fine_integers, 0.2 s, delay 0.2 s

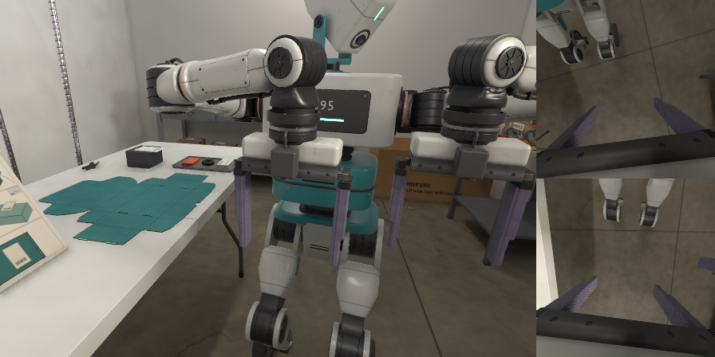R 476 14 908, 0 0 -100, 0 100 0, 128. L 400 234 912, 0 0 -100, 0 100 0, 128. Base. Camera 864 112 1157, -89 -30 -33, -33 95 2
47551,1364,90815,7,31406,5,12800,40048,23367,91230,9,-31376,5,12800,0,0,0

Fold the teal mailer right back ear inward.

47569,1247,90787,5,31413,8,12800,40074,23232,91215,10,-31373,0,12800,631,-19,-1673
